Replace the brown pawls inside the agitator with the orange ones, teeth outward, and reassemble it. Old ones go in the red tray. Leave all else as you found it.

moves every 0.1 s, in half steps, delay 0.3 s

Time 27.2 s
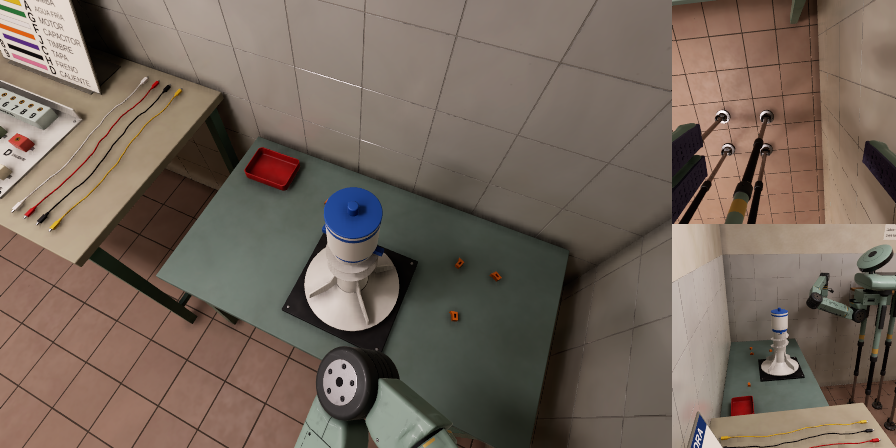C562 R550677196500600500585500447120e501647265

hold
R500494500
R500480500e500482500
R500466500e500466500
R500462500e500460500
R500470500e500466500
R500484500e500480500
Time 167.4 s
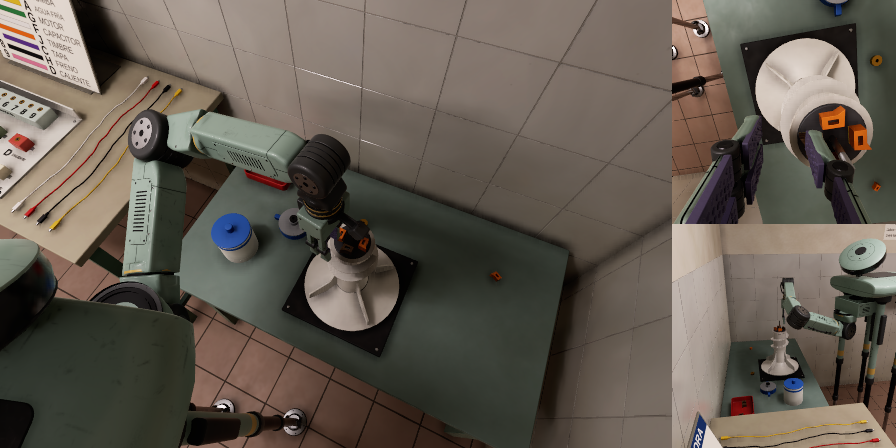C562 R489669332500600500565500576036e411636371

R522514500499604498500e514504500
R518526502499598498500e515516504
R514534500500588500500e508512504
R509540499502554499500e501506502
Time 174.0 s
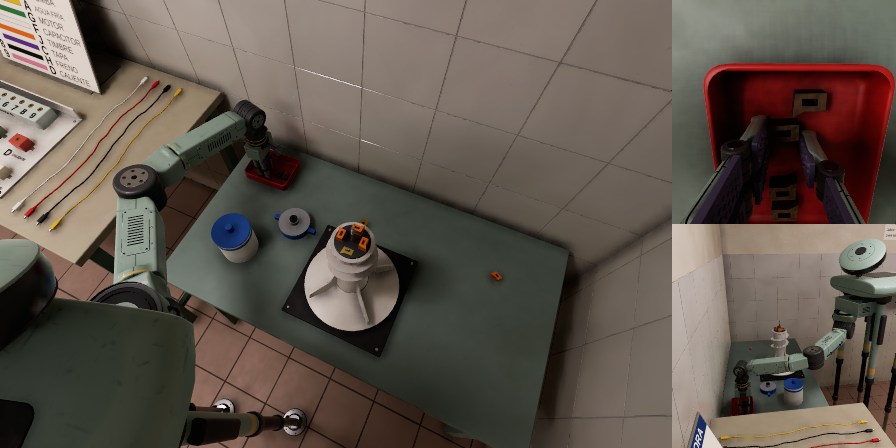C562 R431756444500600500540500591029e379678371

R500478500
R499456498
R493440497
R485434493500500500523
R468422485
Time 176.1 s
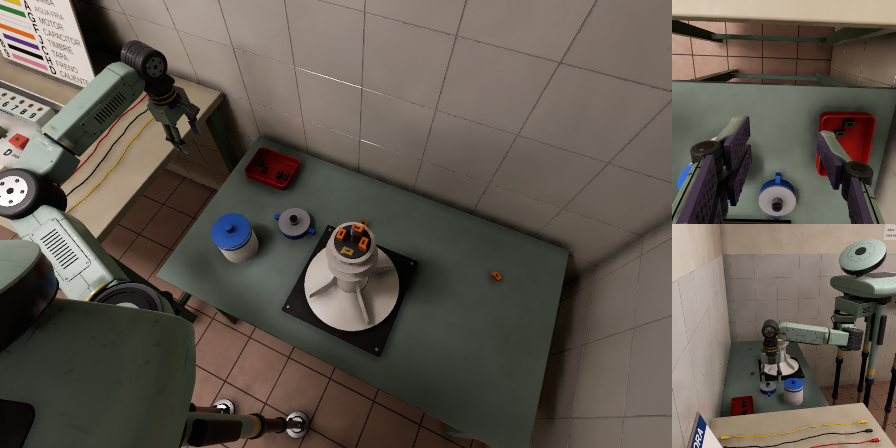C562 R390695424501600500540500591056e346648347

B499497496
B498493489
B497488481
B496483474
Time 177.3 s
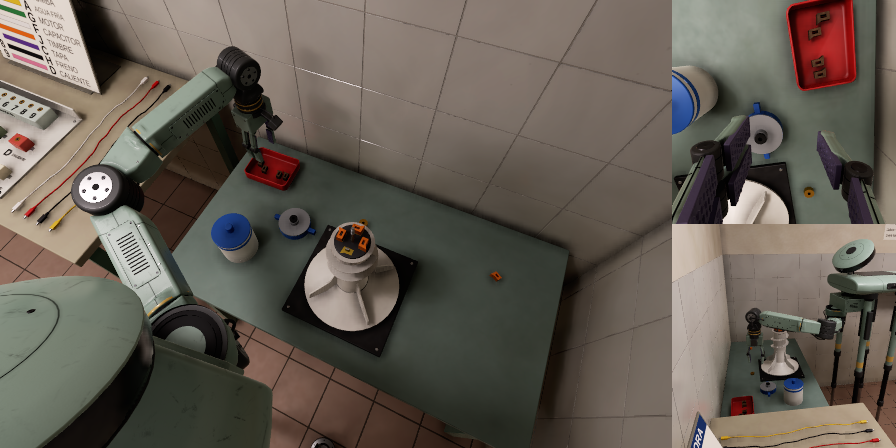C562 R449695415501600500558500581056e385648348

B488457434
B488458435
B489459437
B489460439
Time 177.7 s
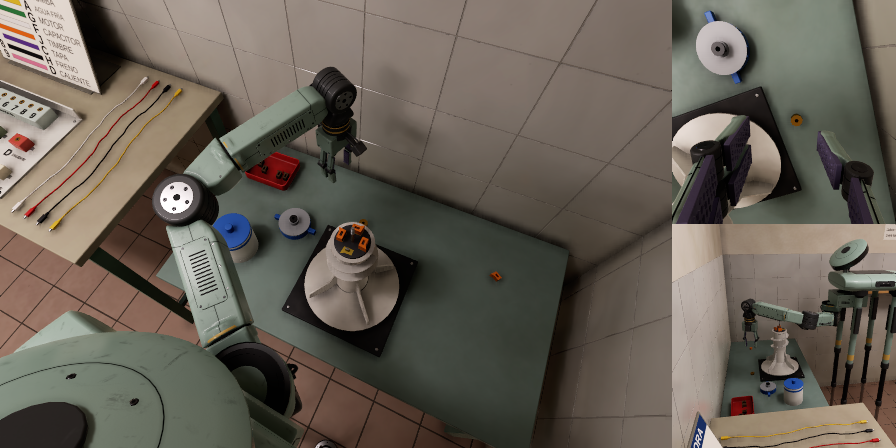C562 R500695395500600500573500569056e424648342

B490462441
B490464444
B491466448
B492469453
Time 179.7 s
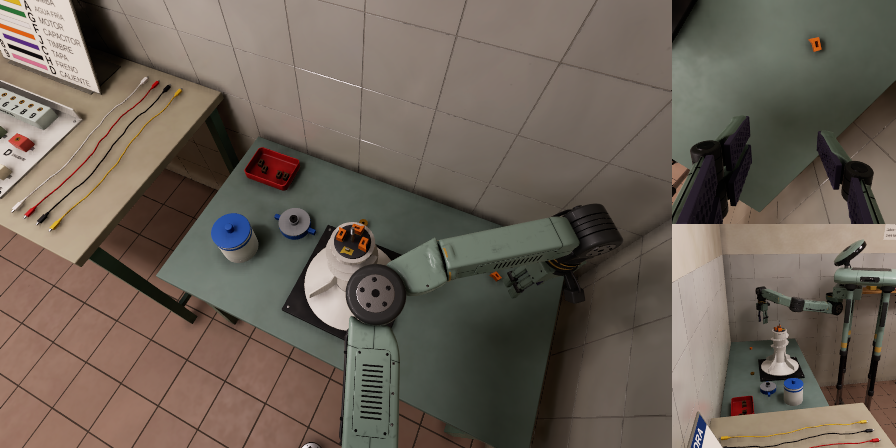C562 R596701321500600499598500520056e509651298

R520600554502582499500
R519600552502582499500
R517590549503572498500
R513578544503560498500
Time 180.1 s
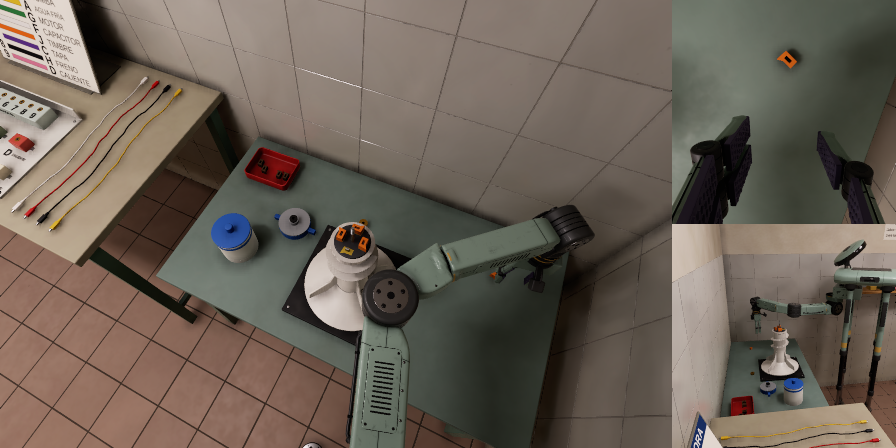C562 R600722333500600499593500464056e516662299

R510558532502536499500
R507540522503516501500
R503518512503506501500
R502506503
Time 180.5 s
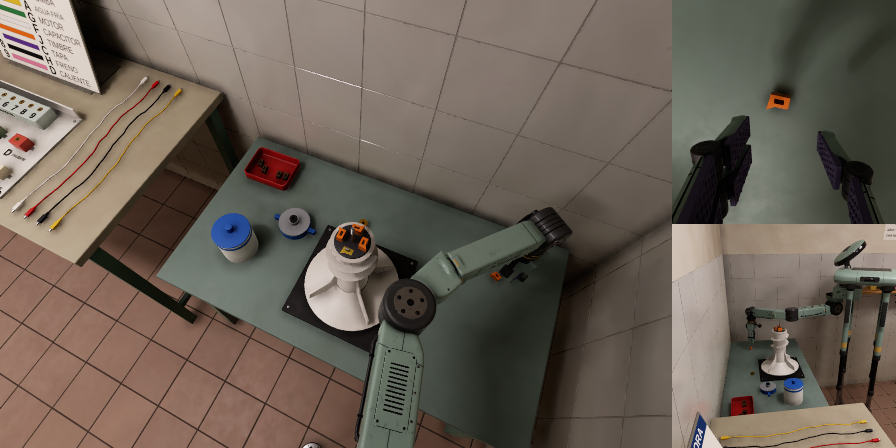C562 R603741342500600499565499424056e524672298

hold
R500500500
hold
hold
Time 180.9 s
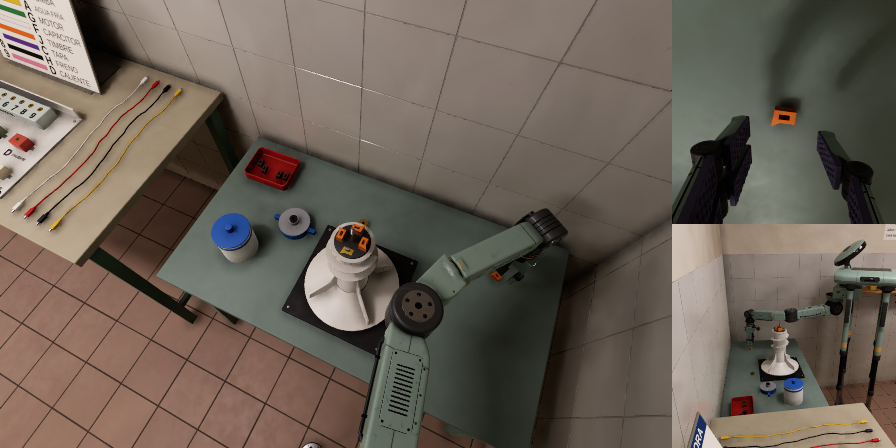C562 R604745344500600500562500421056e528675297

hold
R499498503
hold
R500500500
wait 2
R496528498500498500480
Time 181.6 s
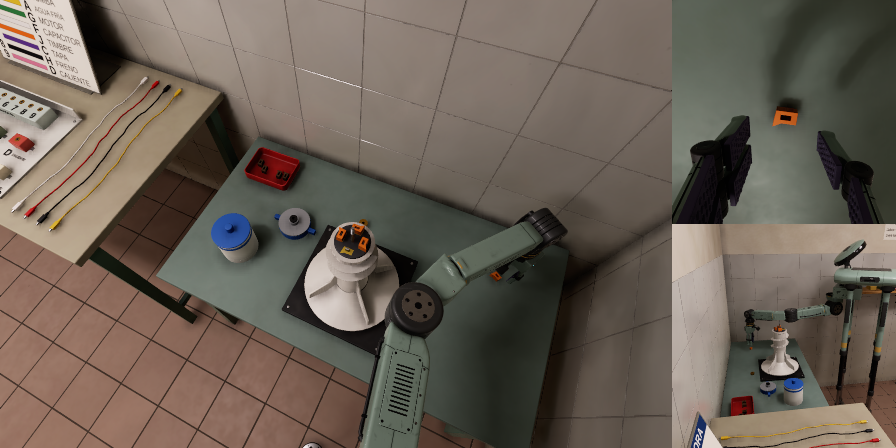C562 R604744345500600500562500421056e528675297

R494554495
R495558496
R498546501
R500526500
R500508500
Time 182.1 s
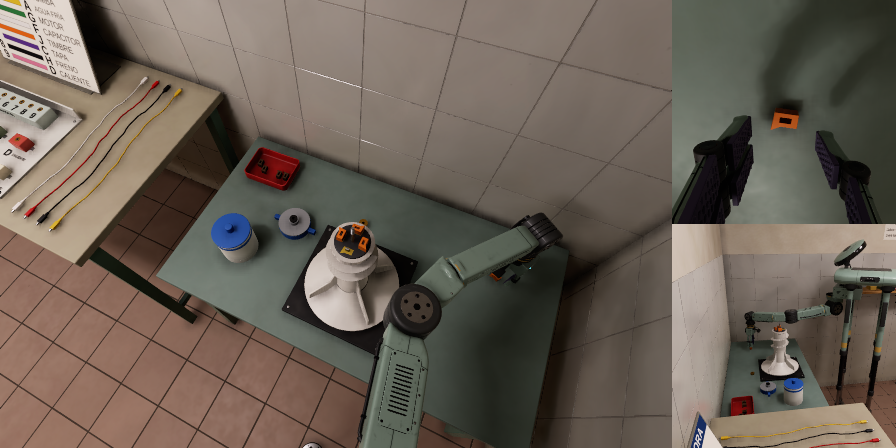C562 R603750344500600500562500422050e527678297

hold
R500500500499500498480
hold
hold
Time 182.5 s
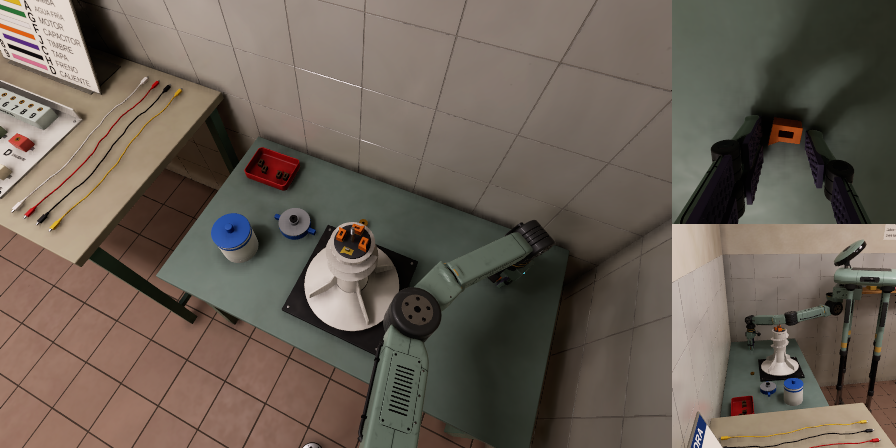C562 R603757344500600500562500422036e528681296

hold
hold
hold
hold
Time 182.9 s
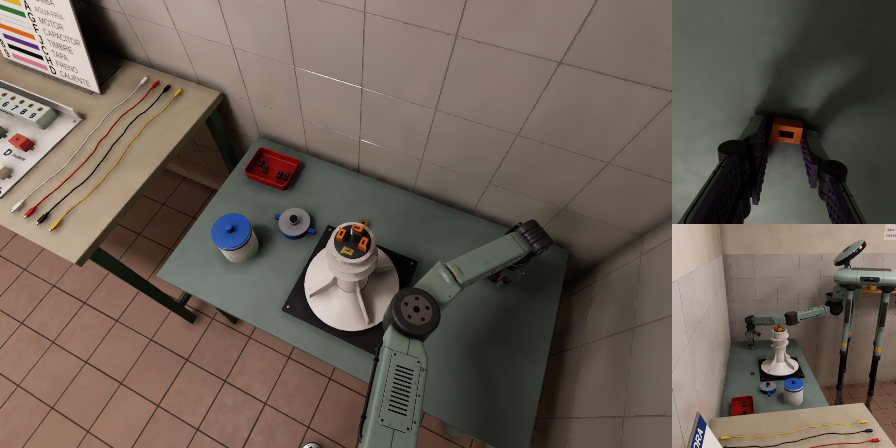C562 R603757344501600500562499422025e528681296

R500500500500500500490
hold
hold
hold
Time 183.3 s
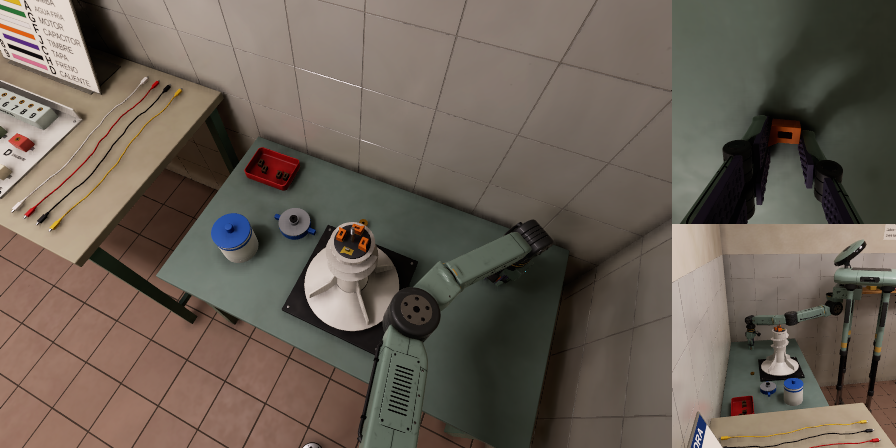C562 R603757344501600500562499422024e528681296

hold
R501474497
R500446490
R501424470
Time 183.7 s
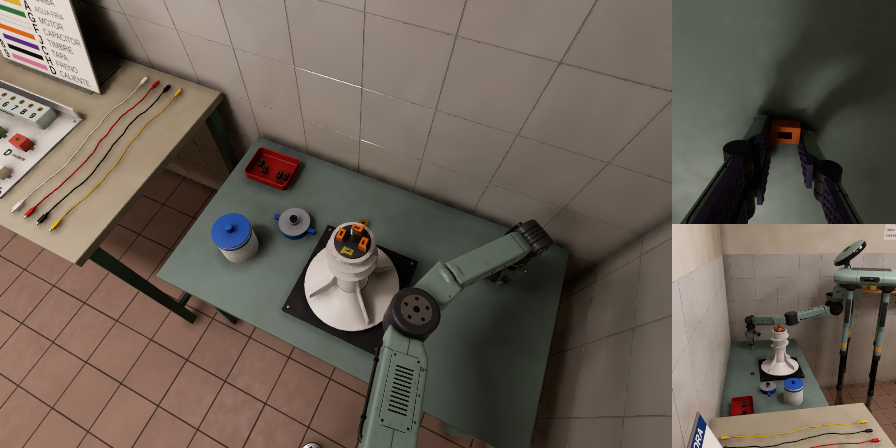C562 R603757344501600500562499422023e528681296

R505414448
R506412428
R508416412
R509424407
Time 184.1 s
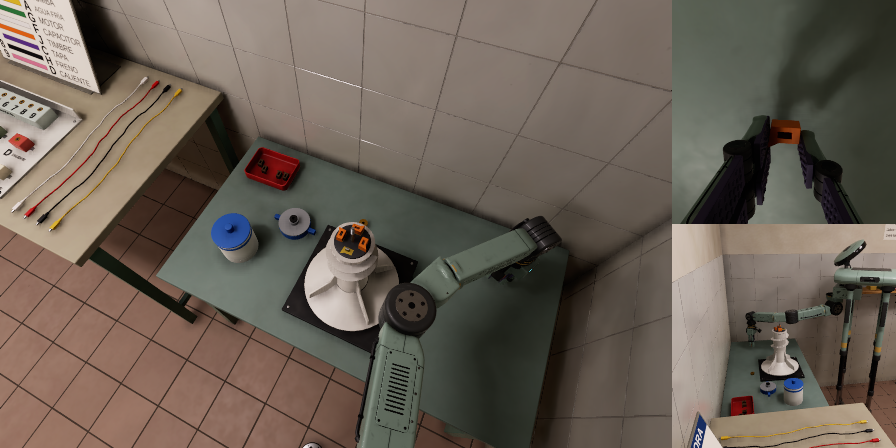C562 R603747341501600500563500422023e524676298

R509430404
R510432401
R509434399e499474498
R509438399e508476497
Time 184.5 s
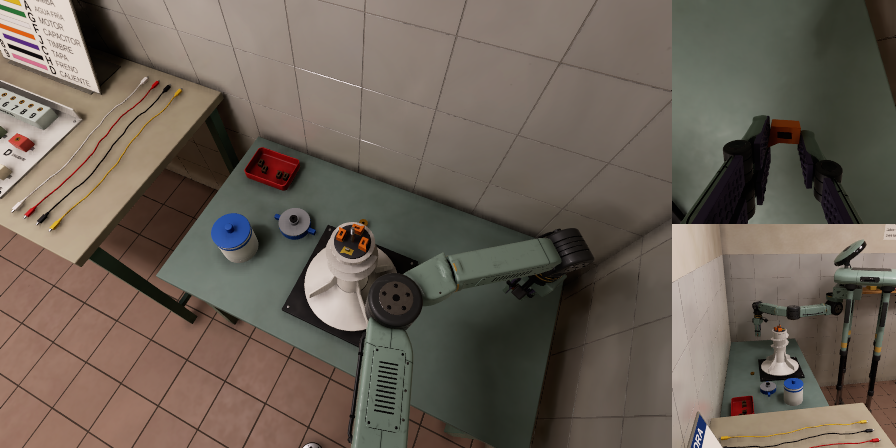C562 R605729323501600501562500422023e517666299

R511438396498500501500e511468495
R510438398
R510438398
R511442403
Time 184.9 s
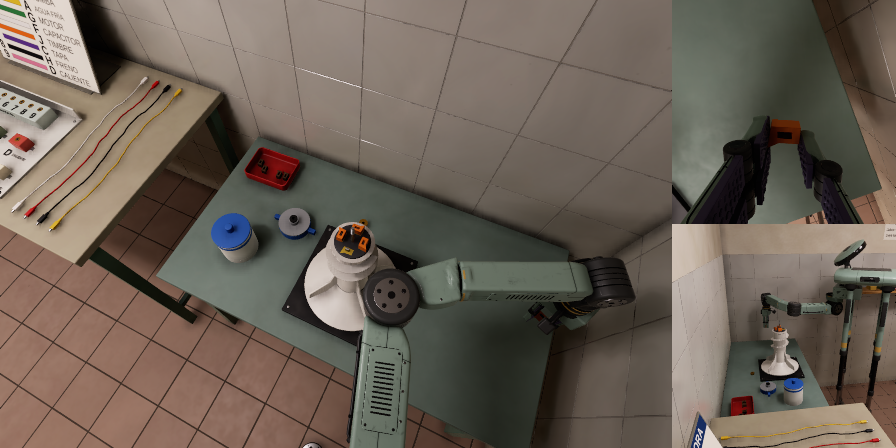C562 R607714302501600501562500422023e516659299

R509448411
R506460431
R503472454
R501486477
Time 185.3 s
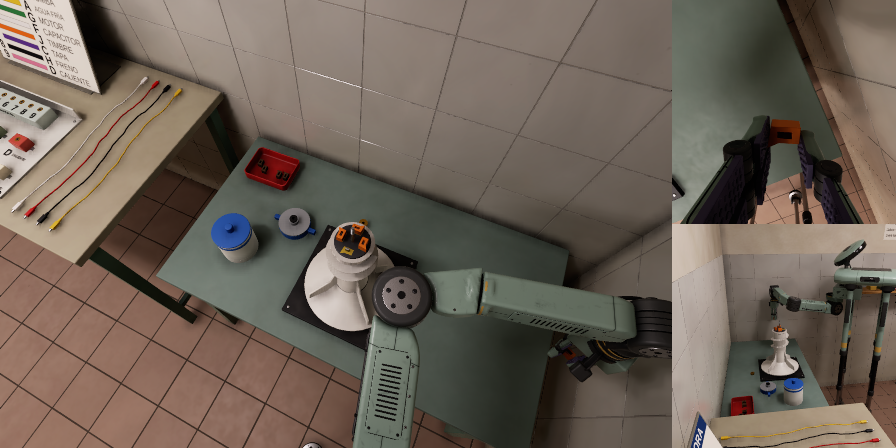C562 R609701280500600501563500422023e521651297

hold
hold
hold
hold
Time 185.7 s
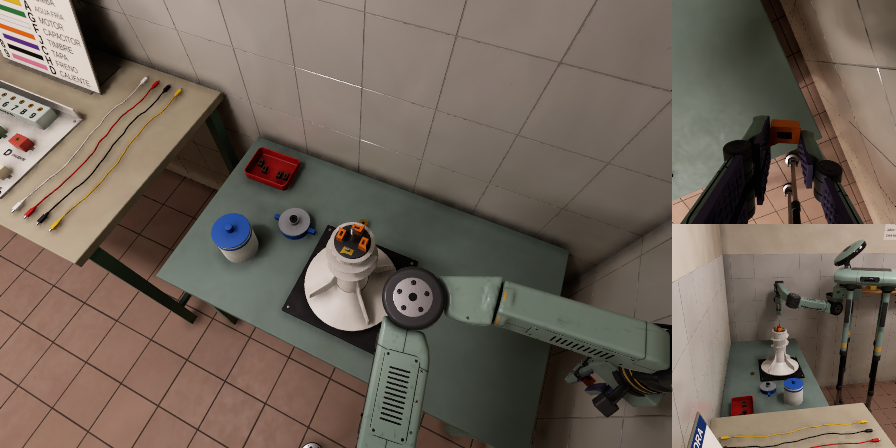C562 R610694269500600500562500422023e524647295

hold
B501503504
B502507511
B502512519
B503517527
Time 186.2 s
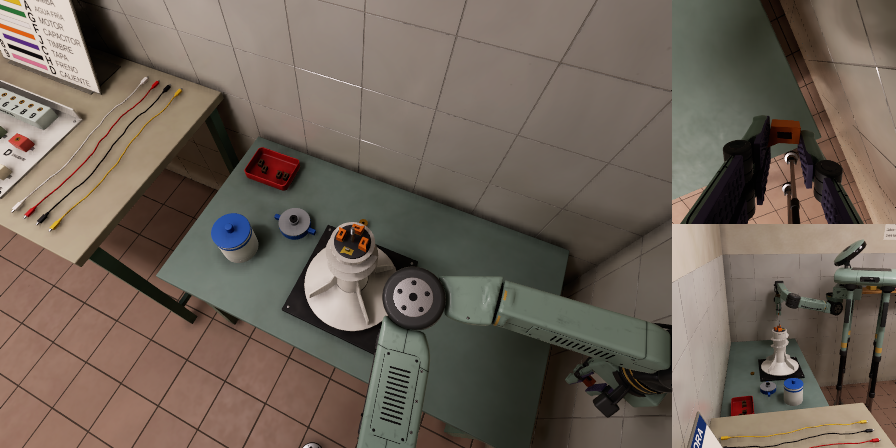C562 R610695269500600500563500422023e524647295

R500500500 B504522534
B505527541
B506531546
B506533551
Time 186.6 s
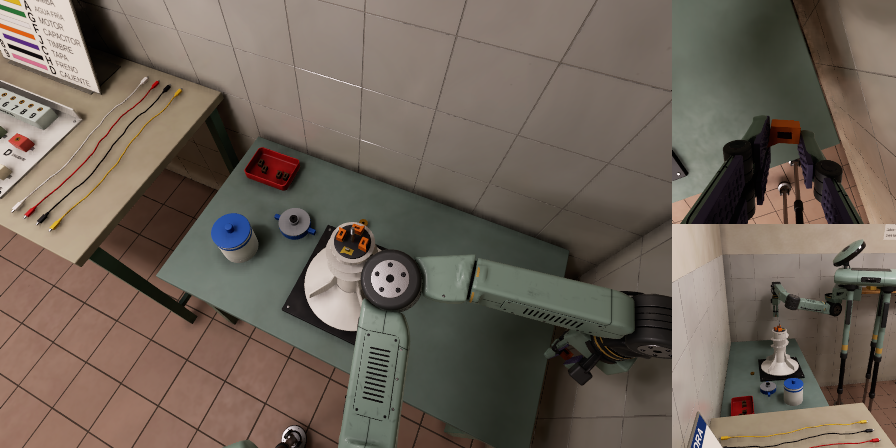C562 R601694284500600500568500426023e516647303

B506536557
B506539561
B507542563
B507543566
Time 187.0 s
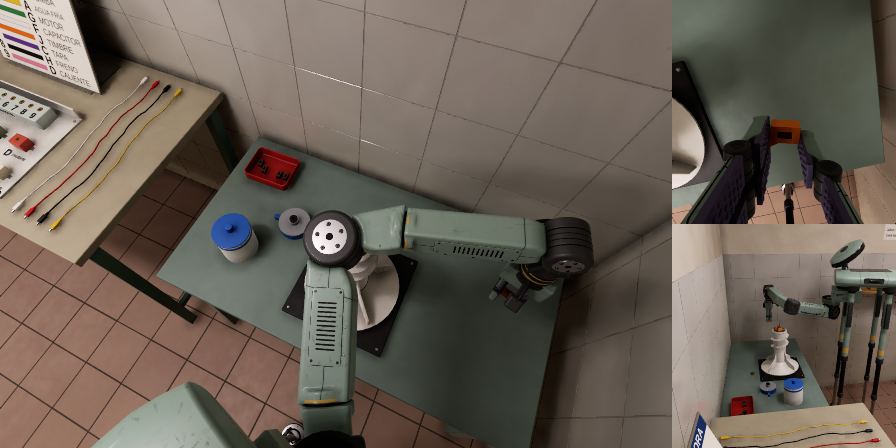C562 R578695316500600500578500437023e492647321

B507544568
B507543565
B507542564
B506541564
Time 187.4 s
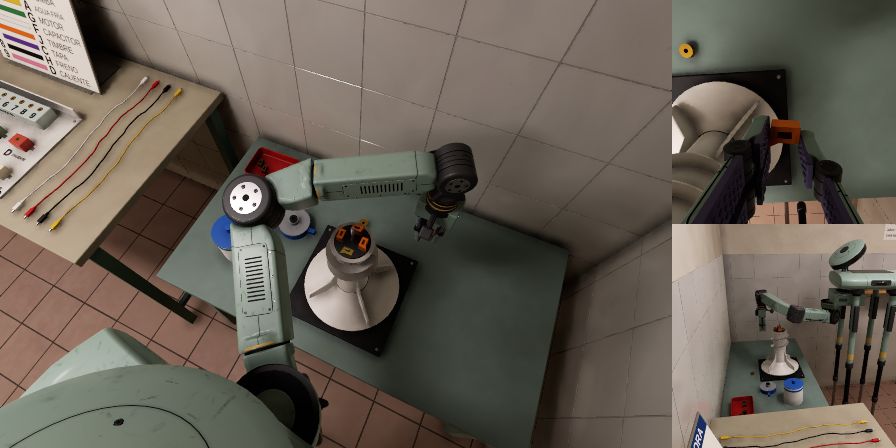C562 R539695353500600500588500453023e455647341

B506539561
B506537557
B506534553
B506531548
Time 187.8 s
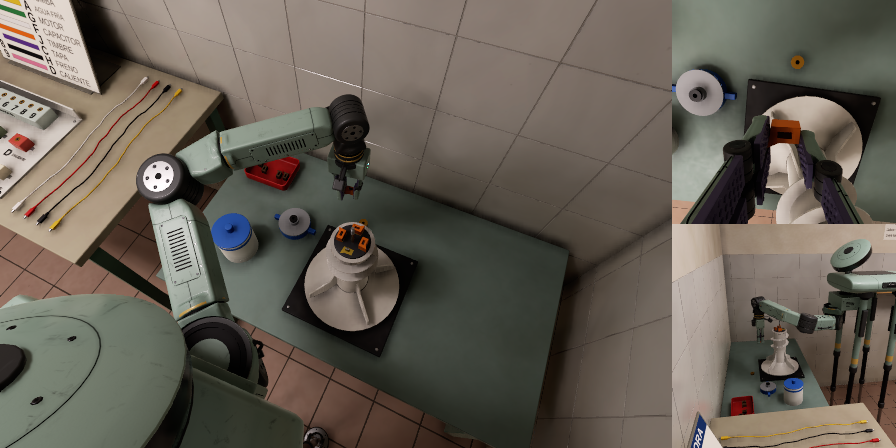C562 R494695382500600500596500471023e414647353

B505527542
B504523536
B503518528
B503513521
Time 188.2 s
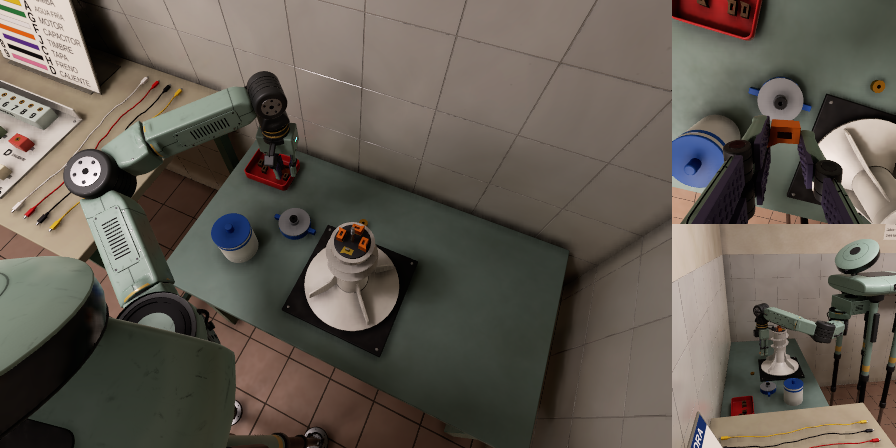C562 R455695398500600500599500487023e379647357

B502508513
B501504505
hold
hold
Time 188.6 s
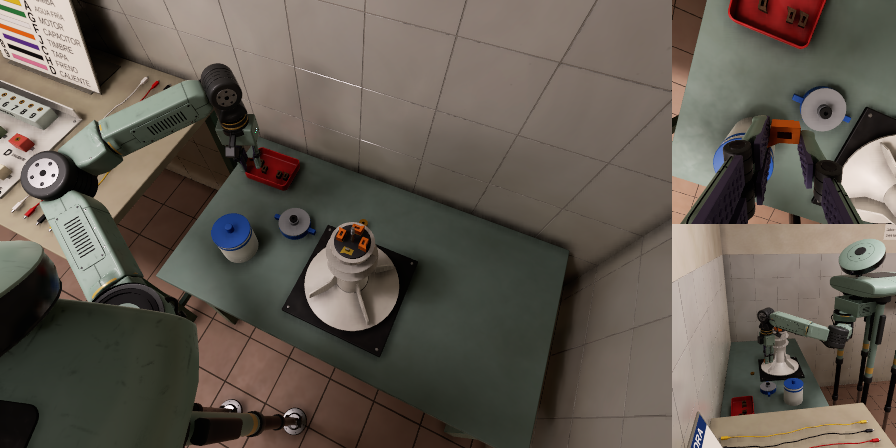C562 R434695403500600500600500495023e359647357

hold
hold
R519492478500502500500
R542482455500504500500
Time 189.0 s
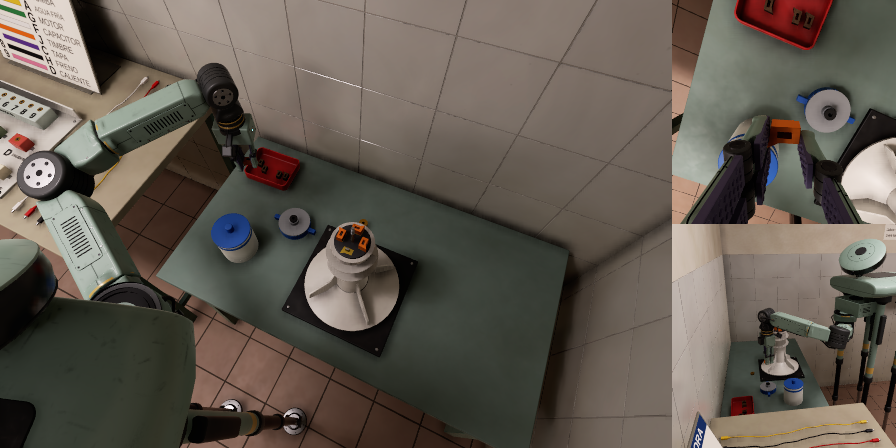C562 R433695404500600500600500495023e357647357

R562472431500508500500
R574466418500512500500
R580464411500516500500
R582464407497518499500
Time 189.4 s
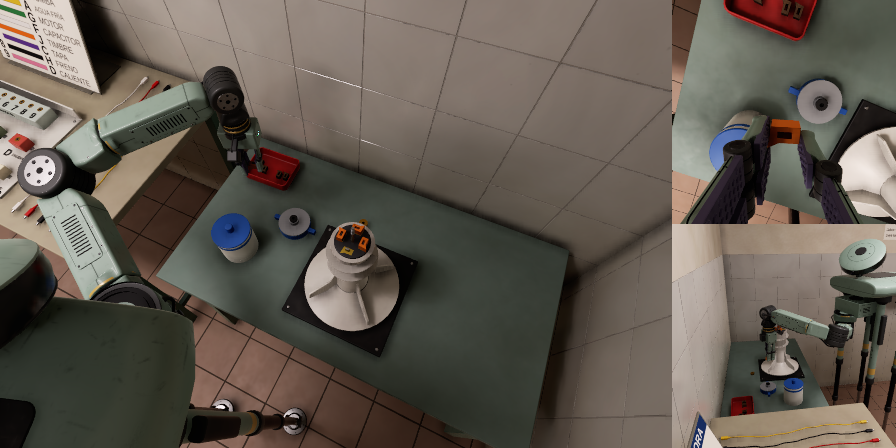C562 R439692397500600501600500493023e358646357

R582462407497518499500
R582462410499516498500
R582464410499516498500
R583464409498516501500
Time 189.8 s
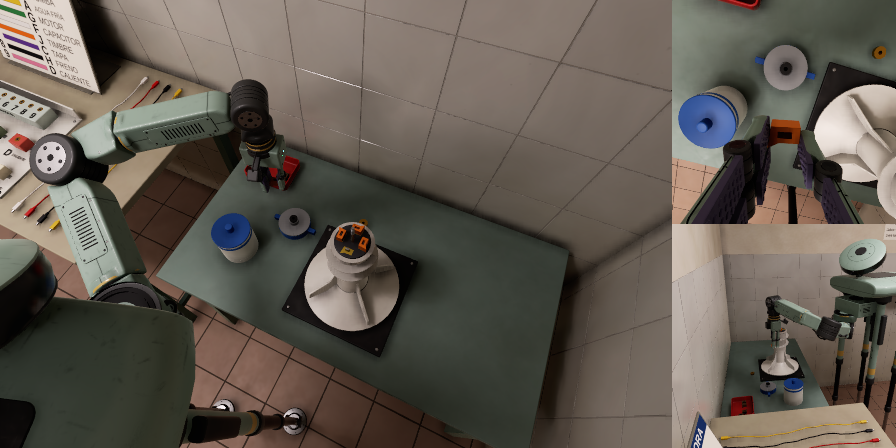C562 R457684377500600501598500481023e367639361

R583464409498516501500
R582466410499516498500e595488518
R580470409499516498500e601496516
R577478414499514498500
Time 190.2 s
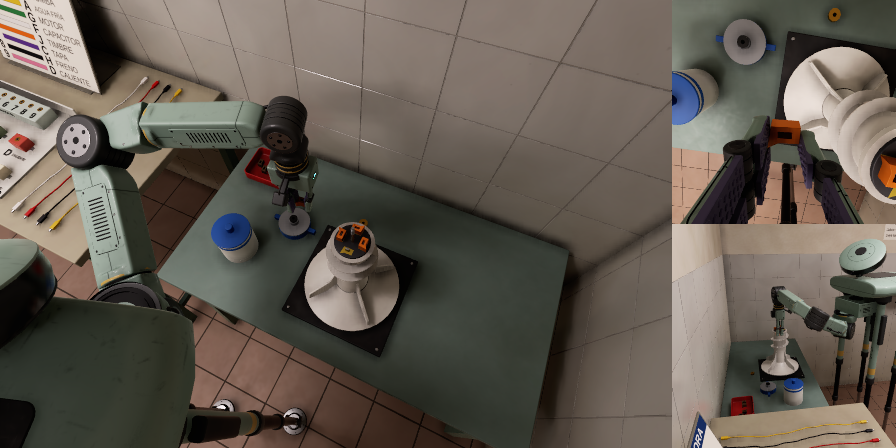C562 R474676358499600501595501470023e384632365

R567492428499510498500e585492500
R551504443499506498500e573518508
R529520468499504498500e547528512
R513528487
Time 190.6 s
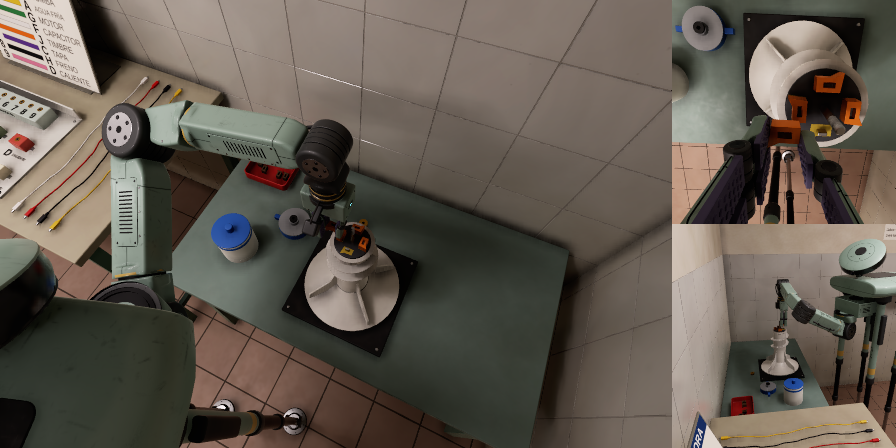C562 R491670339500600500591501459023e405628367

R504520495
hold
hold
hold
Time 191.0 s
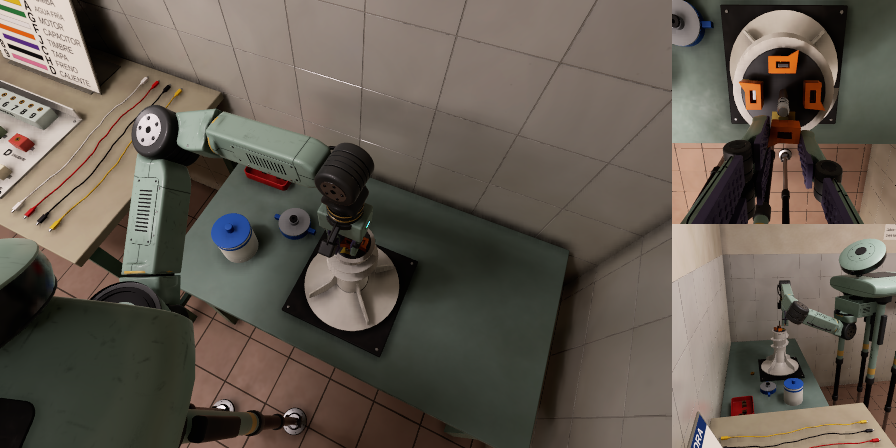C562 R497675332500600500590500457023e416631368

hold
hold
R501502502
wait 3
R499502498500498500500
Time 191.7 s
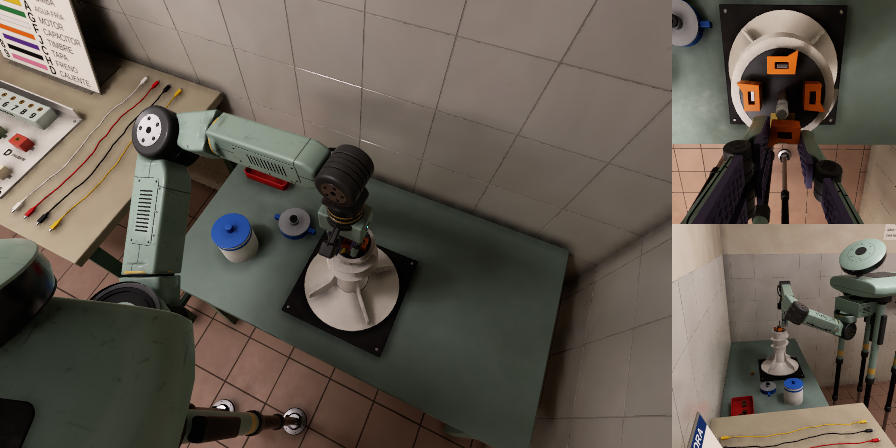C562 R497675332500600500590500457023e416632369

R498506497500492500500
R496510498500490500500
R497510499500494500500
R500510500
R500508500
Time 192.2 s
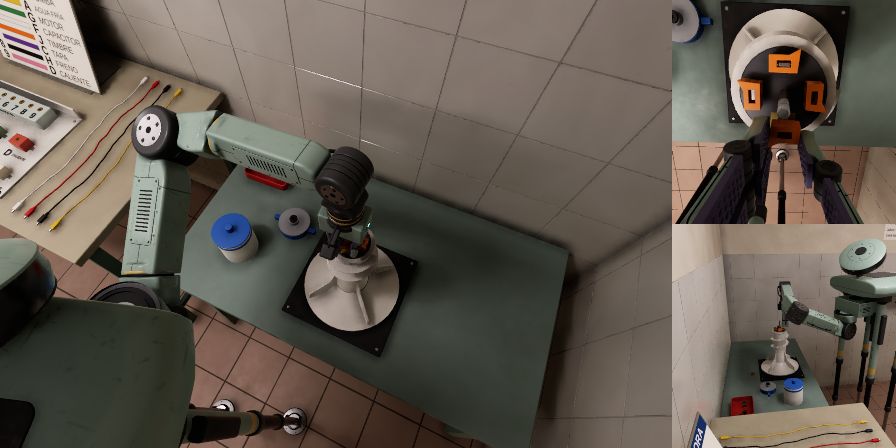C562 R497676332500600500592500460023e416632368

R500508500
R500508500
R500510500
R500510500
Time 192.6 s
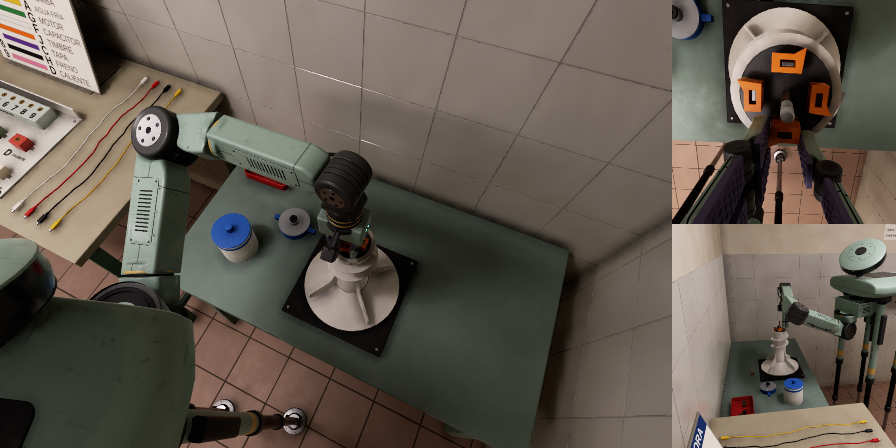C562 R497678332500600500592500462023e416632369

R500508500
R500506500
hold
hold
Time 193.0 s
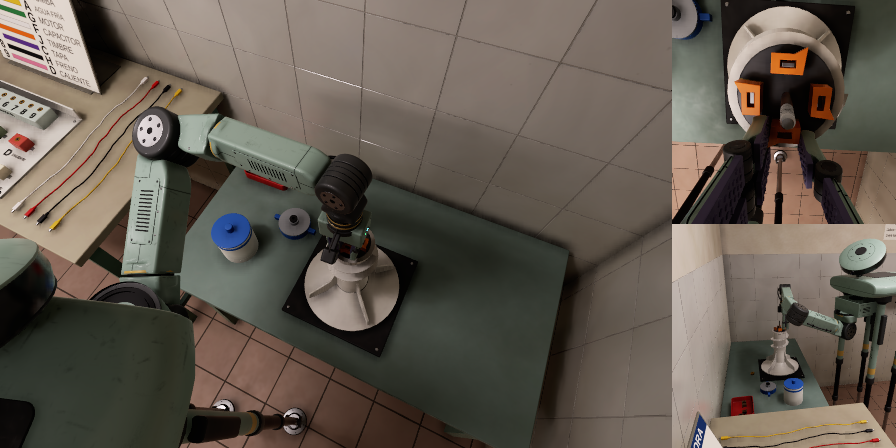C562 R497680332500600500592500462023e416633369

R500500500500498500510
hold
hold
hold
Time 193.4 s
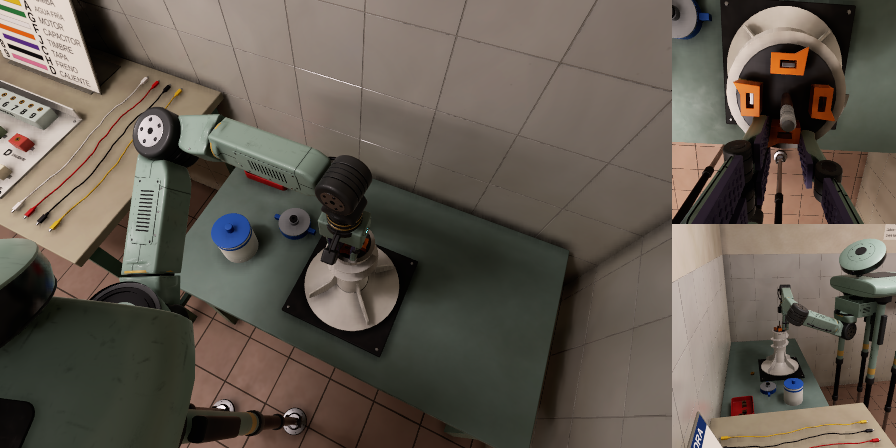C562 R497681332500600500592500462023e416633369

hold
hold
R498474501
R494450502
R473450506500494500500
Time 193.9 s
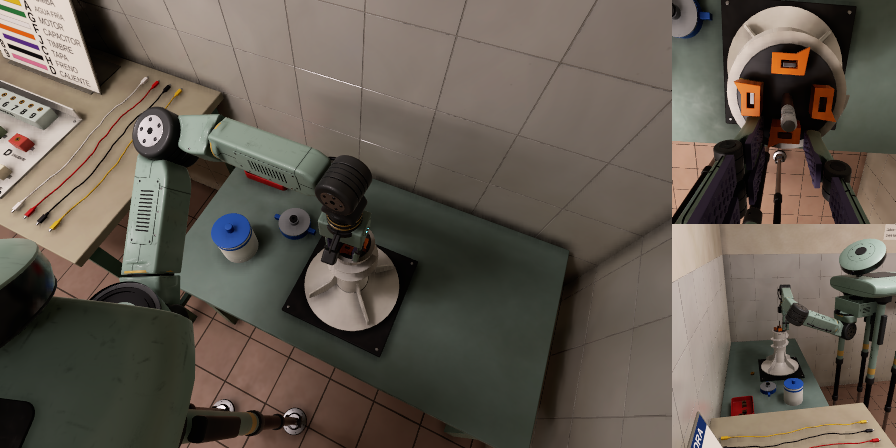C562 R497681332500600500593500463033e416633369

R451458517500486500540
R426476526498474501540
R414496534498462501540
R416524550501456502540
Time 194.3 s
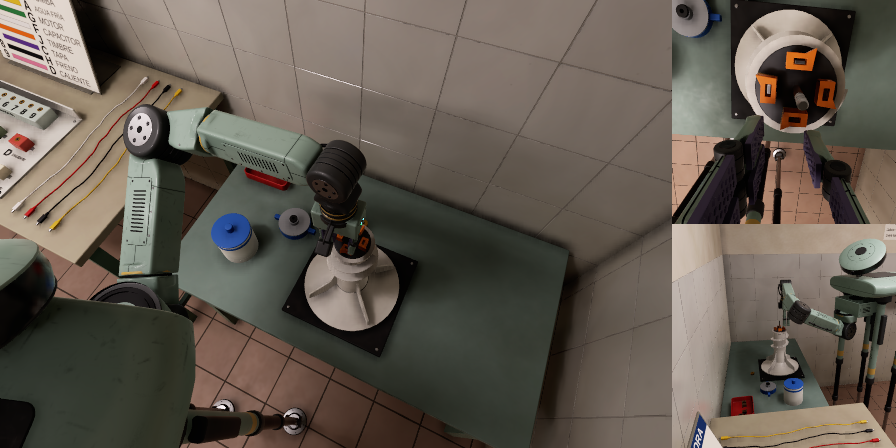C562 R493672333500600500594500465033e413630368

R423548565501452502540
R438566576498450501540
R452576582498450501540
R461584585500450500540
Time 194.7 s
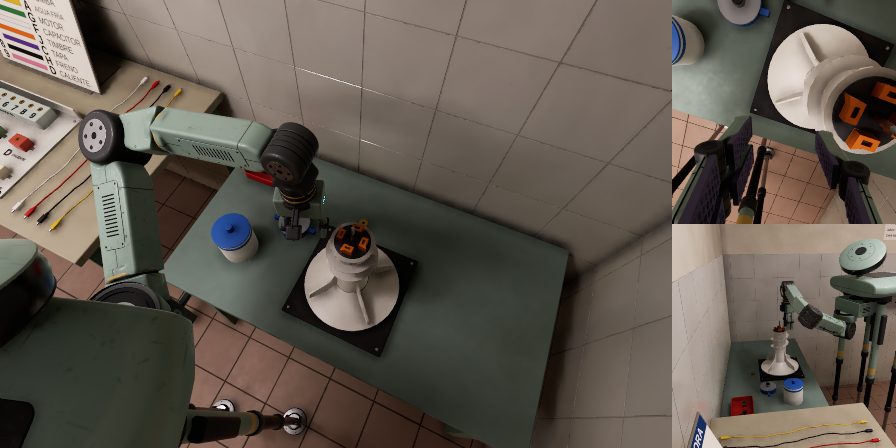C562 R475673343500600500600500494057e393631367

R468590585501448502537
R474592586501448502500
R477594583503448501500
R478596578502448499500
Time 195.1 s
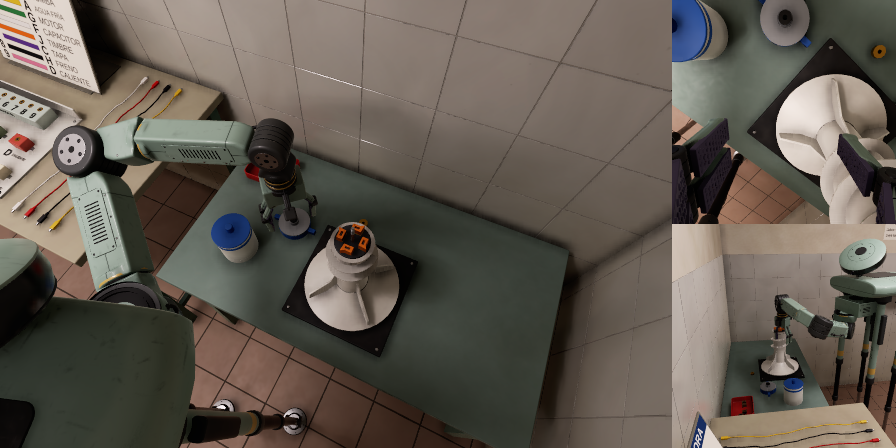C562 R465690360500600499595500531092e376639365

R480600574502448499500
R485606566502448499500
R488608557503450501500
R490610546503456501500
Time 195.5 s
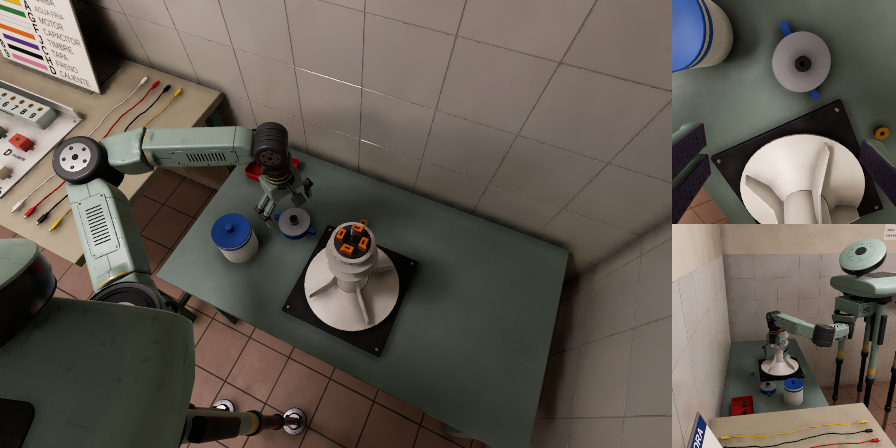C562 R459711378500600499575501566116e371647365

R494602531502466499500
R497582517502480499500
R500552507
R501526502
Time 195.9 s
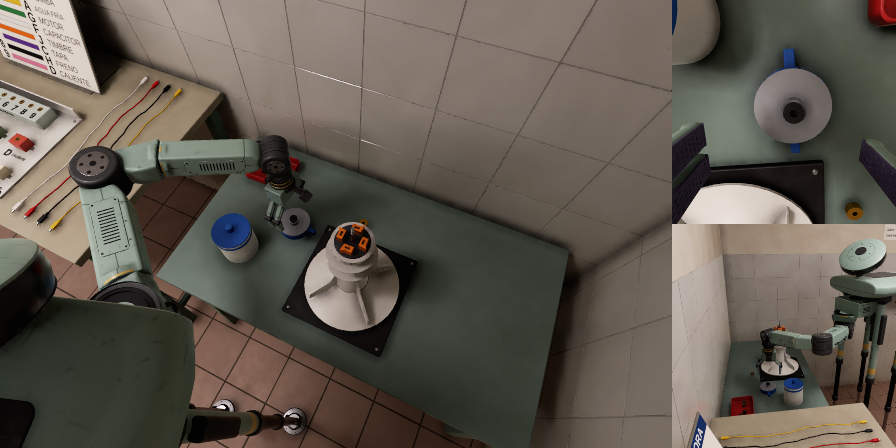C562 R456735389500600499548501588116e370658367

R501508502500500500500
hold
hold
hold
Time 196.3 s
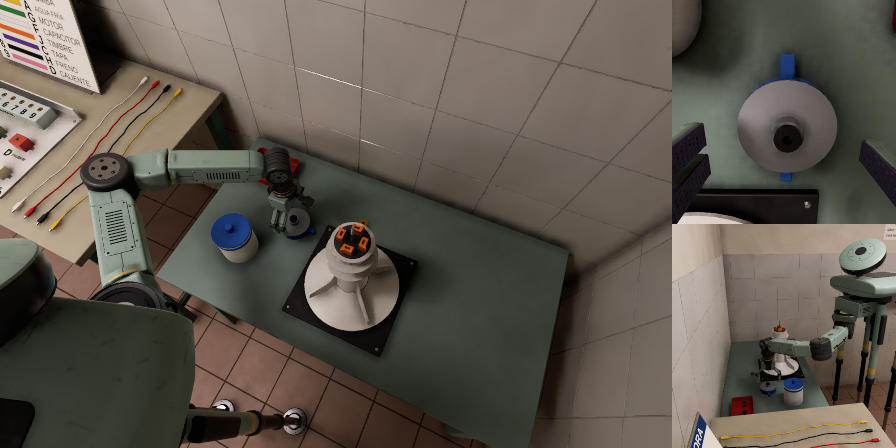C562 R456745391500600500543500590116e371664368

hold
R503530501
R506560501503500501500
R506566501
R501552502
R500528500
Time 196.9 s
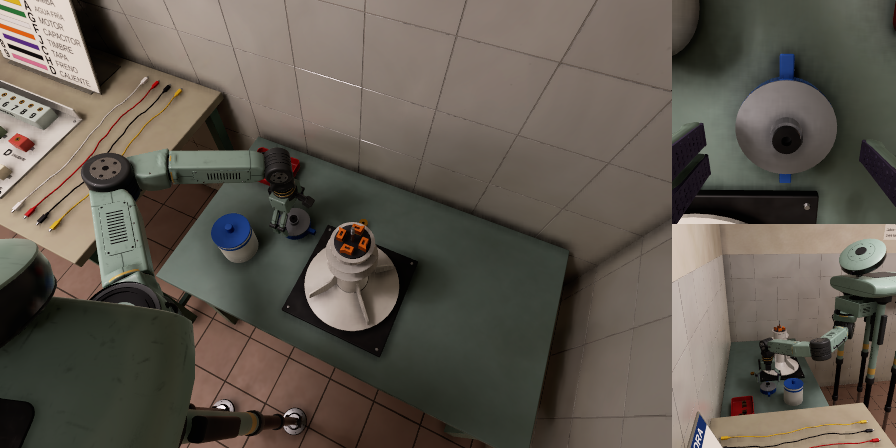C562 R456747391500600500543500590116e371666368

R500510500
hold
hold
R500498500500500500474
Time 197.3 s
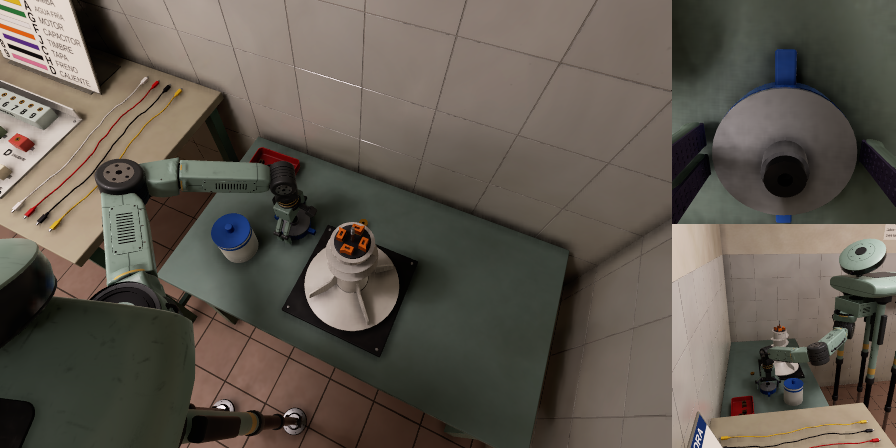C562 R457759391500600501543500590116e373671369

hold
hold
hold
hold
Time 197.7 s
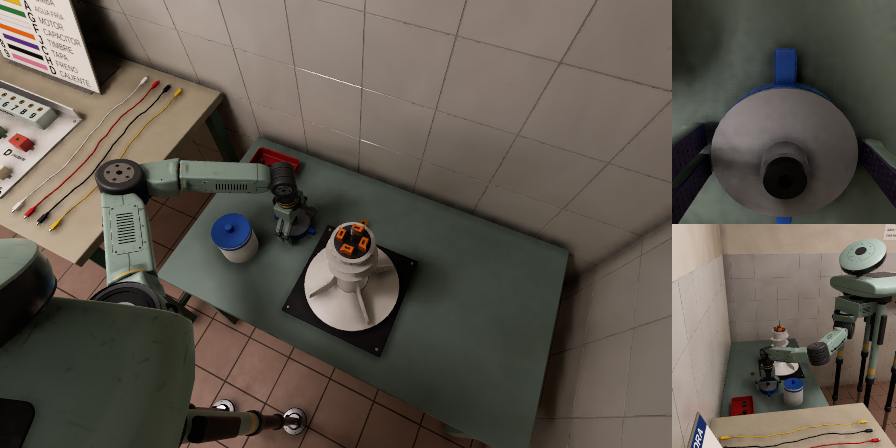C562 R457759391500600501543499590113e373671369

hold
hold
hold
hold
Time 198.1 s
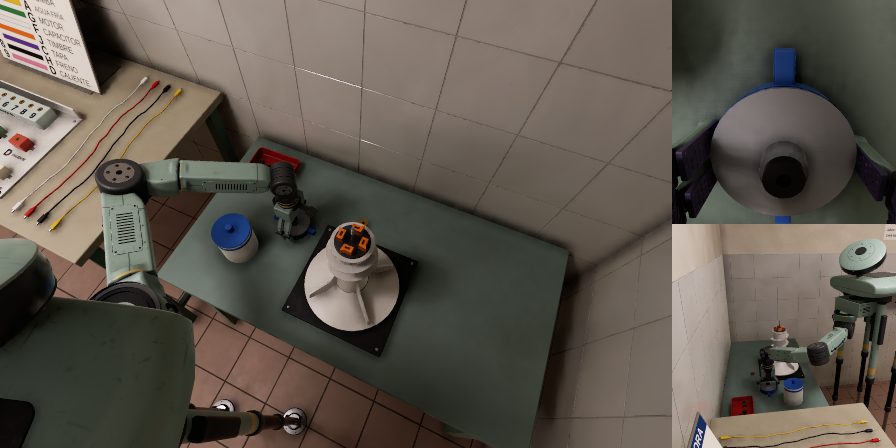C562 R457759391500600501543499590098e373671369

hold
R500476500
R500446500
R502414496
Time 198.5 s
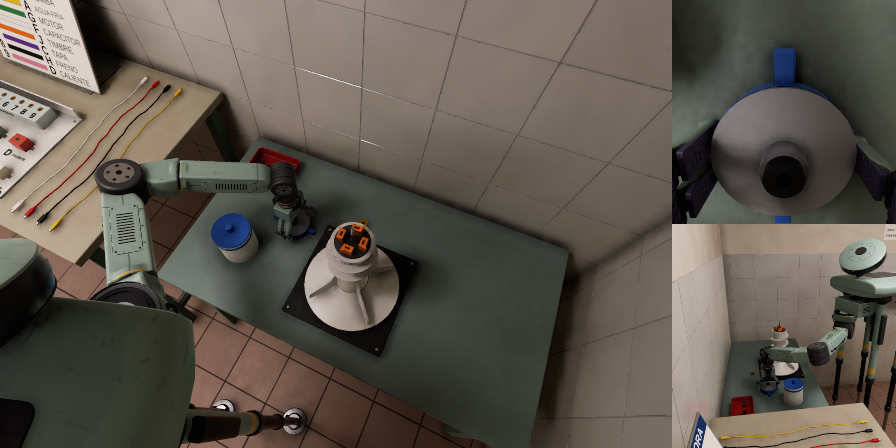C562 R457759391500600501543499590098e373671369

R505392494
R509380492
R513382487
R516382481
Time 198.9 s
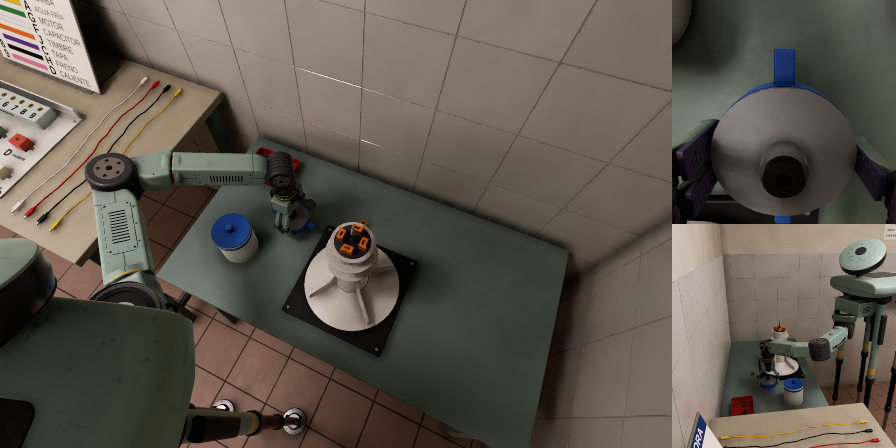C562 R457745390500600501543499590098e372665369

R522382475
R527386469
R530390465
R533390460
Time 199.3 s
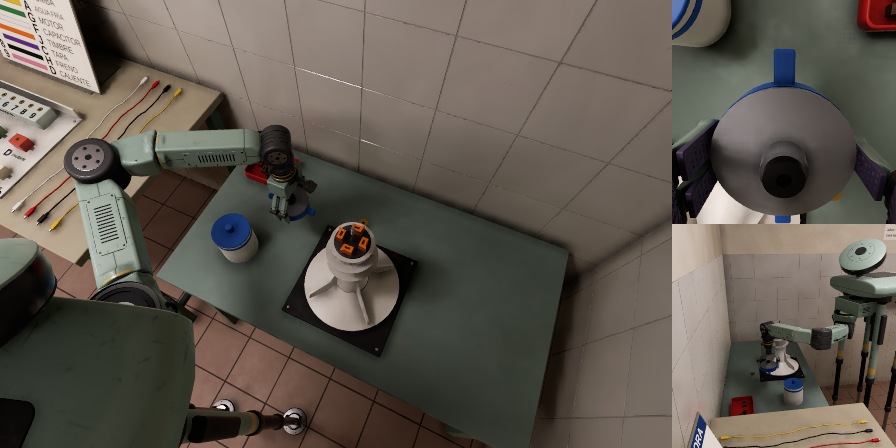C562 R460719387500600501543499590098e372651367

R538394457
R544400451
R547404448e549482508
R551406443e556486510
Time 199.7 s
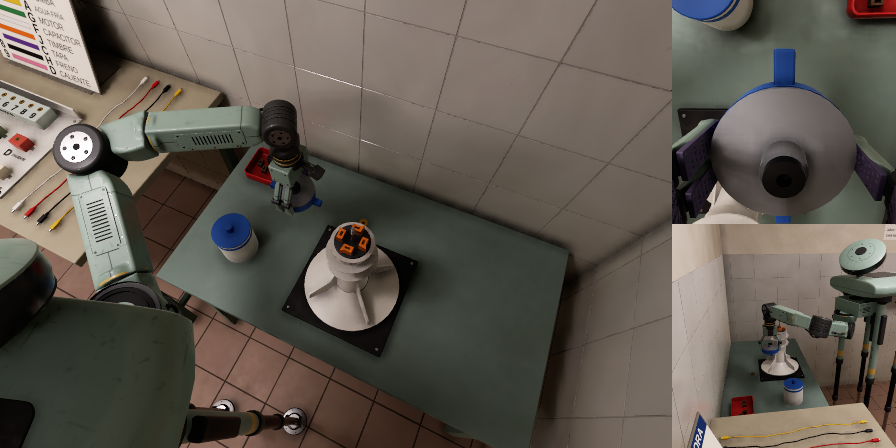C562 R467694379500600501543499590098e377639365

R553416439
R559426431
R565440424e577482503
R566464423499500498500e582496507
